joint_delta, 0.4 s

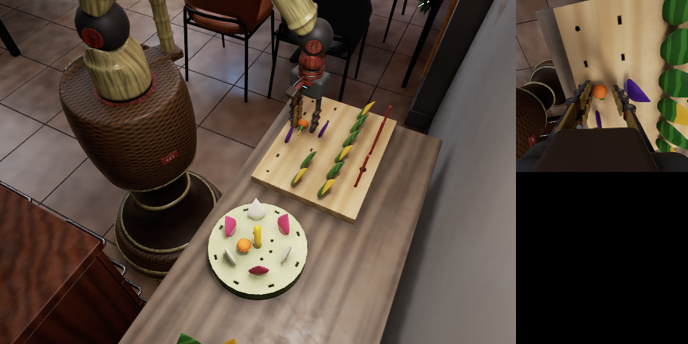R joints -38 15 33 96 1 36 -65, 451 332 873, 0 1 -100, 97 22 0, 43. Torso joints 198. Base. Camera 935 -266 1640, -46 39 -80, 66 75 -1

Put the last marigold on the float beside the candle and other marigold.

R496498502503500500413500 B500500500
